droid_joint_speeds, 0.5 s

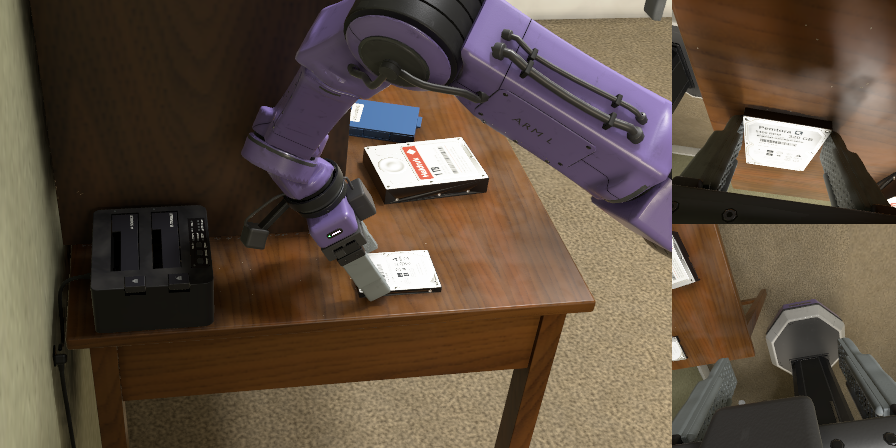R joints 132 1 71 73 101 108 -151, 459 69 306, 0 0 -100, 0 -100 0, 94. L joints 156 54 -28 101 7 -61 -115, 369 448 19, 0 -52 -86, 100 -1 0, 69. Torso joints 660. Camera -506 685 782, 77 -17 -61, -17 -98 6

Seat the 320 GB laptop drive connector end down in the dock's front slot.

[0.00, 0.01, 0.00, 0.01, 0.00, -0.01, 0.01, 0.00, 0.16, -0.42, -0.13, 0.23, -0.06, 0.19, 0.07, 0.37, 0.001]
